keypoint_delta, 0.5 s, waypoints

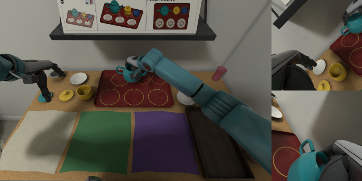R -22 453 480, -10 98 18, -49 -21 84, 96, tips 15 -11 123, 21 104 125, 4 101 126. L -293 330 280, 0 100 0, 0 0 -100, 96, tips 15 12 123, 21 -106 124, 4 -106 125. Base. Head 0 52. Camera 530, 0 79 61, 100 0 0

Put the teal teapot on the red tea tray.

R449505516500498514483503472t501522504i499489503m500498500 L500499500500501500500500500 B499500500
